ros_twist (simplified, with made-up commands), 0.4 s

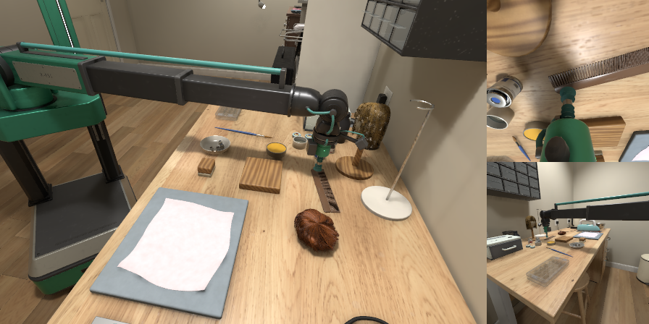R 812 679 752, 0 0 -100, 80 -60 0, 40. Camera 1188 177 1190, -68 44 -58, 53 85 3

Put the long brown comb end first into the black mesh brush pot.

twist: {linear: {x: 0.002, y: 0.002, z: -0.045}, angular: {x: 0.00, y: 0.00, z: 0.00}}
gripper: {position: 0.000}
